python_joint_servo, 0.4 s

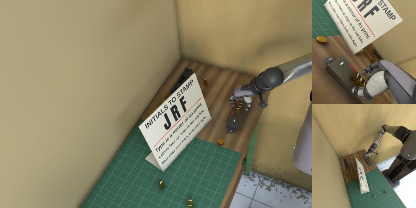R joints 126 110 18 131 26 43 -129, 353 -278 48, 1 1 -100, 100 0 1, 25, tips 13 13 104, 13 66 106, 6 37 59, -8 34 53. Torso joints 831. Base. Camera 136 542 1023, 40 -54 -74, -87 -47 -13
arm.servo_j([2.204, 1.920, 0.318, 2.283, 0.447, 0.746, -2.250])
arm.gripper.move(0.025)
arm.move_thumb(0.013, 0.013, 0.104)
arm.move_index(0.013, 0.066, 0.106)
arm.move_middle(0.006, 0.037, 0.059)
arm.move_ring(-0.008, 0.034, 0.053)
torso.move(0.831)
base.move(0.000, 0.000, 0.000)

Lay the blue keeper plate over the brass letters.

arm.servo_j([2.178, 1.926, 0.358, 2.300, 0.464, 0.757, -2.263])
arm.gripper.move(0.027)
arm.move_thumb(0.013, 0.012, 0.104)
arm.move_index(0.013, 0.066, 0.105)
arm.move_middle(0.005, 0.037, 0.062)
arm.move_ring(-0.008, 0.034, 0.055)
